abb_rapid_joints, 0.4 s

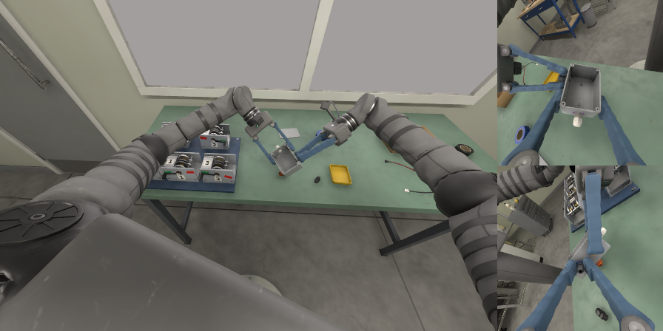R joints 77 12 -80 47 -89 117 79, 549 23 115, -56 60 -58, 82 30 -48, 15. L joints 55 36 -51 81 -102 98 -147, 553 91 93, -18 -76 -62, -56 60 -58, 69. Camera 90 30 571, 58 25 -77, 39 -92 0
T_ROB_R: MoveAbsJ [76.7,12.1,-79.8,47.1,-89.2,116.6,79.4], vmax, fine, tool0;
T_ROB_R: g_MoveTo 15.1;
T_ROB_L: MoveAbsJ [54.7,36.0,-50.6,81.5,-102.3,98.0,-146.5], vmax, fine, tool0;
T_ROB_L: g_MoveTo 68.8;

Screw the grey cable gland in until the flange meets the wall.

T_ROB_R: MoveAbsJ [76.8,12.1,-80.1,47.0,-88.8,116.5,114.3], vmax, fine, tool0;
T_ROB_R: g_MoveTo 9.4;
T_ROB_L: MoveAbsJ [54.7,36.0,-50.6,81.5,-102.3,98.0,-146.6], vmax, fine, tool0;
T_ROB_L: g_MoveTo 59.1;
